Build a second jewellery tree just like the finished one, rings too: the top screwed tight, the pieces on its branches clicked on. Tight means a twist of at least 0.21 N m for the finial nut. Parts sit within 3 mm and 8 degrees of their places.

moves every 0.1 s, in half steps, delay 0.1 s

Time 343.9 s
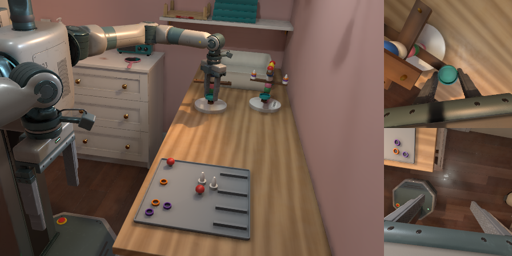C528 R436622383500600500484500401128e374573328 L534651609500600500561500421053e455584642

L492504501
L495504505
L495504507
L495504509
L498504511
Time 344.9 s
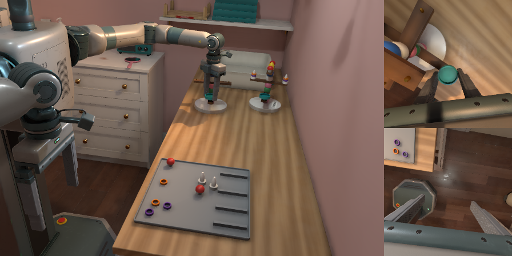C528 R436622382500600500484500401128e374573328 L533651610500600499561500420053e455584643

L506504501
L506504499
L506504497
L505504495
L500502498
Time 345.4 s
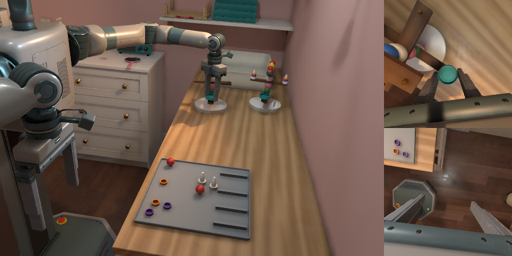C528 R436622383500600500484500401128e374573328 L534652610499600500561500421053e456584642

L498500500
hold
L498500500498500500500
L498502500498500502500
L498504500
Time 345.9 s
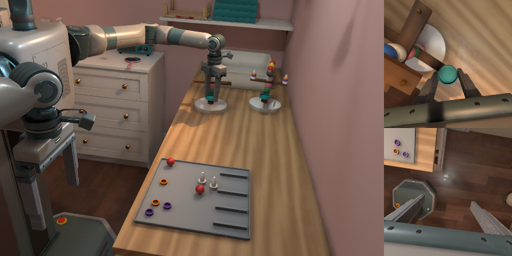C528 R436622383500600500484500401128e374573328 L534652610499600499561500421053e456585642

L498506500
L498506500498500500500
L498506500
hold
L498508500
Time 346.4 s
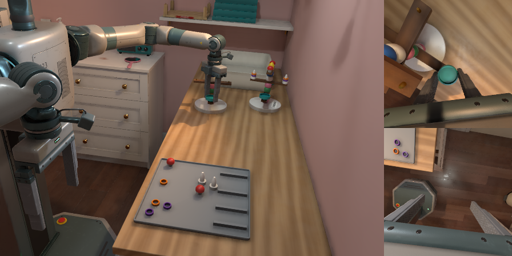C528 R436622382500600500484500401128e374573328 L534653610499600498561499421053e456585642

L498508498498500502500
hold
L498506498
L496504501
L498500500500500500500
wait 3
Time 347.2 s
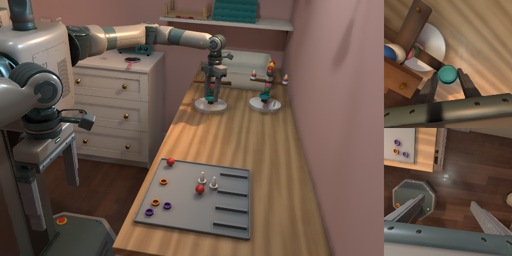C528 R436622383500600500484500401128e374573328 L534653610498600498561499421053e456585642

hold
L500498500
L500498500500500500514
L500498500500500500510
L498498500
hold
L498494500
L498480500
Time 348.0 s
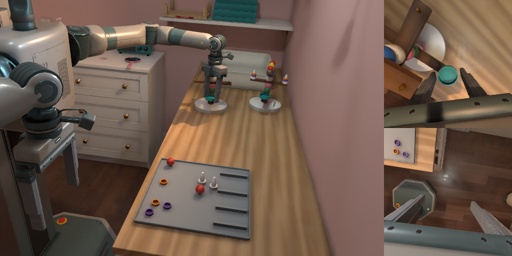C528 R436622383500600500484500401128e374573328 L534653610498600498561499421067e456585642

L497466494
L496458474
L491458447500498500500
L489468413
L487478387502496500500
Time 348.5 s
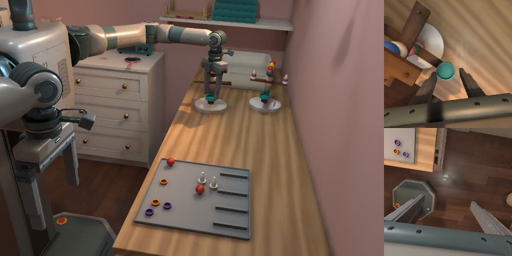C528 R436622383500600500484500401128e374573328 L534646605498600498561499421063e458583641

L486488370502496500500
L485496363500494500465
L483502363500494500500e555506452
L481506363500494500500e560504445
L483506363
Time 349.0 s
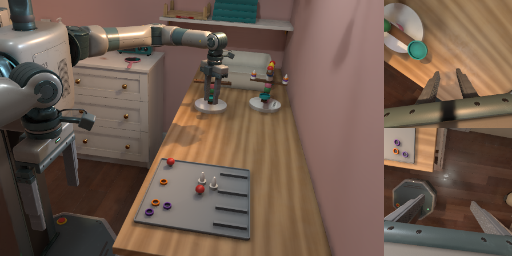C528 R436622383500600500484500401128e374573328 L531645577499600499564500423027e469584632

L483508363500496500500
L483510363498496500500
L483512365498494498500
L483514365500494498500
L483514365
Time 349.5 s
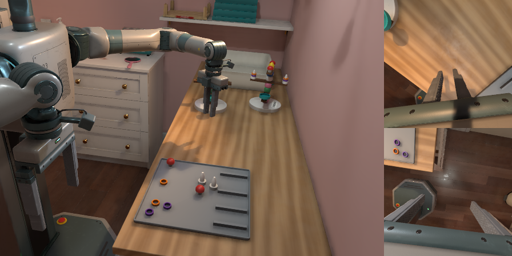C528 R436622382500600500484500401128e374574328 L528647548499600499567500426028e482587617

L483516365500496500500
L483516365500496500500
L483518365500494500500e553510394
L483518365500494498500
L486518367
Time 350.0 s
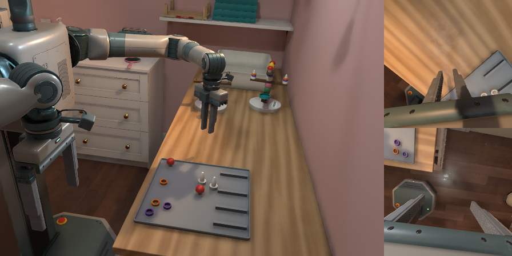C528 R436622382500600500484500401128e374574328 L525651519499600500570501428028e494589595

L486520367498496498500
L484522367498496498500
L484524367500494498500
L484526371
L485526377500496500500
